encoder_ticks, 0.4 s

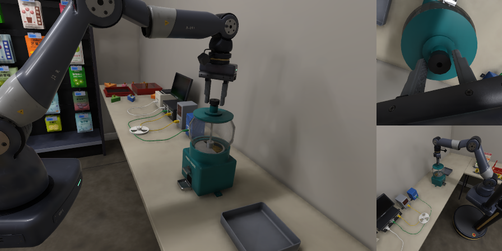R joints -20 45 43 0 91 139, 599 201 324, -1 0 -100, -88 48 1, 42. Torso joints 590. Camera 439 -480 518, 10 92 -39, 99 -9 5
1818,2565,2543,2052,3087,3625,42,590

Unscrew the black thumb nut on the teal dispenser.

1818,2564,2545,2053,3086,3947,42,590
